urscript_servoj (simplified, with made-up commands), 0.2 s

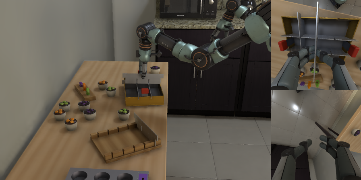R joints 21 24 107 34 -110 -50, 535 -311 159, 26 14 -96, 45 86 25, 19, tips 0 -19 146, 12 18 147, -12 17 147. L joints 46 -1 61 1 -100 -47, 660 225 107, 11 -3 -99, -67 74 -9, 0, tips 0 6 144, 12 -7 146, -12 -7 146. Torso joints 793. Base. Camera -289 1441 756, 57 -70 -43, -78 -63 -2
right: servoj([0.3634, 0.4238, 1.8689, 0.6017, -1.9182, -0.8687])
right: rq_move(216)
right: set_thumb([0.000, -0.019, 0.146])
right: set_index([0.012, 0.018, 0.147])
right: set_middle([-0.012, 0.017, 0.147])
left: servoj([0.7987, -0.0108, 1.0618, 0.0199, -1.7503, -0.8237])
left: rq_move(255)
left: set_thumb([0.000, 0.006, 0.144])
left: set_index([0.012, -0.007, 0.146])
left: set_middle([-0.012, -0.007, 0.146])
set_torso([0.793])
set_base([0.000, 0.000, 0.0000])

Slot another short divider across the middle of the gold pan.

right: rq_move(215)
right: set_thumb([0.000, -0.018, 0.146])
right: set_index([0.012, 0.017, 0.146])
right: set_middle([-0.012, 0.017, 0.146])
left: servoj([0.7667, -0.0217, 1.0813, -0.0118, -1.7118, -0.8256])
left: rq_move(254)
left: set_thumb([0.000, -0.021, 0.127])
left: set_index([0.012, 0.017, 0.133])
left: set_middle([-0.012, 0.017, 0.132])
